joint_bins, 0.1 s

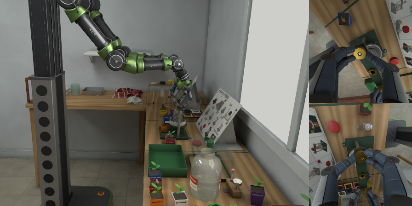R joints -14 31 62 -7 -62 -166, 672 -87 1021, -15 -1 -99, -99 -2 15, 19, tips 0 -18 143, 12 17 146, -12 19 146. L joints -13 31 62 12 -63 157, 669 67 1020, -12 8 -99, 82 -55 -14, 21, tips 0 19 145, 12 -20 147, -12 -18 146. Torso joints 836. Base. Camera 490 -1621 1451, 2 96 -27, 100 -1 3

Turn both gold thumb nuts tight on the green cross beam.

126 130 125 108 118 171 8 128 129 127 128 127 127 128 127 127 129 132 121 142 112 85 9 128 129 129 128 128 128 128 127 128 128 128 128 128
